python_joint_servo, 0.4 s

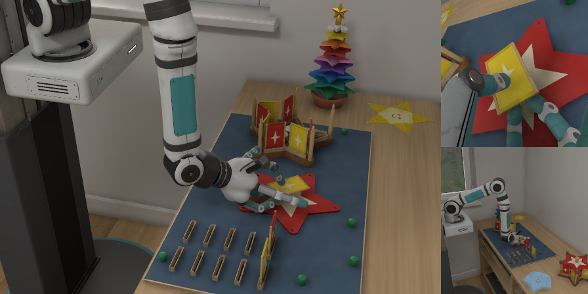R joints 27 58 119 114 59 2, 568 -38 813, 68 53 -51, -40 -31 -86, 26, tips 0 -21 147, 113 -36 129, 13 17 147, -12 17 147, -113 -36 129. Torso joints 725. Base. Camera 691 -1012 1561, -21 81 -54, 97 25 0
arm.servo_j([0.469, 1.017, 2.086, 1.996, 1.023, 0.039])
arm.gripper.move(0.026)
arm.move_thumb(0.000, -0.021, 0.147)
arm.move_index(0.113, -0.036, 0.129)
arm.move_middle(0.013, 0.017, 0.147)
arm.move_ring(-0.012, 0.017, 0.147)
arm.move_little(-0.113, -0.036, 0.129)
torso.move(0.725)
base.move(0.000, 0.000, 0.000)

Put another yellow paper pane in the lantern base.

arm.gripper.move(0.013)
arm.move_thumb(0.000, -0.013, 0.147)
arm.move_index(0.112, -0.036, 0.129)
arm.move_middle(0.008, 0.011, 0.147)
arm.move_ring(-0.008, 0.011, 0.147)
